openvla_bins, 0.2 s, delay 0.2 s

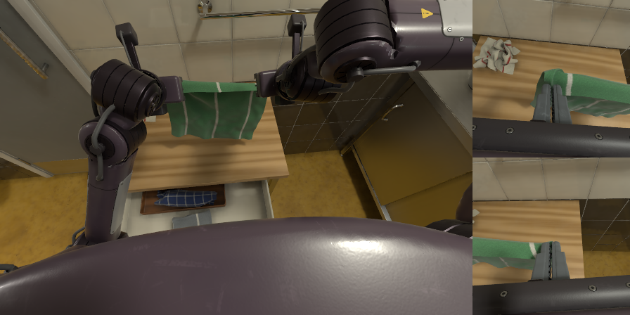R 82 -185 487, -15 -32 93, 98 -18 10, 2. L -169 -160 470, -8 -33 94, 99 -10 5, 2. Base. Camera 784, 0 -47 -88

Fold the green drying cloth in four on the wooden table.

128 128 128 128 128 128 7 128 128 128 128 128 128 7 128 128 128
